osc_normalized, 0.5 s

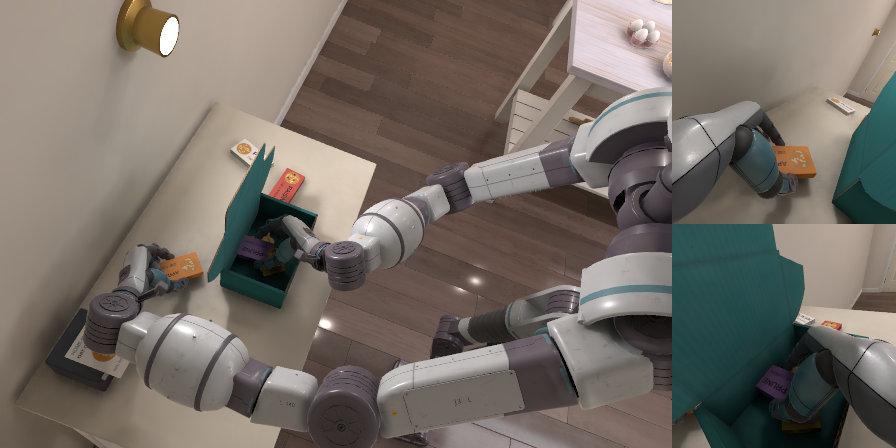R 671 94 40, 60 28 -75, 42 -91 0, 35, tips 22 20 153, 21 93 155, 9 56 78. L 822 229 40, -39 -54 -75, -82 57 1, 31, tips 21 -22 153, 22 -93 154, 9 -54 82. Base. Camera 504 646 1112, 2 -55 -84, -92 -34 20

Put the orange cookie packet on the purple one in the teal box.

[0.000, 0.000, 0.000, 0.000, 0.000, 0.000, 0.66, 0.000, -0.014, 0.002, -0.007, 0.017, 0.001, 0.000, 0.000, 0.000, 0.000, -0.003, 0.023, 0.000, 0.000, 0.000, 0.72, 0.000, 0.000, 0.000, 0.000, 0.000, 0.000, 0.000, -0.013, -0.008, 0.000, 0.000, 0.000]
